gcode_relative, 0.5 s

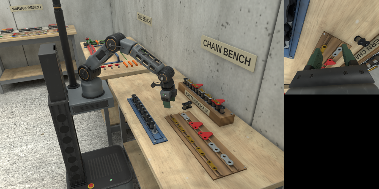R 451 -390 108, 15 6 -99, 72 68 15, 57. Base. Camera -35 -1404 770, 27 84 -47, 95 -32 -4

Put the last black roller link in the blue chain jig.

G91 G1 X54.2 Y20.7 Z-0.1 A-3.5 B2.8 C19.8 S53.9
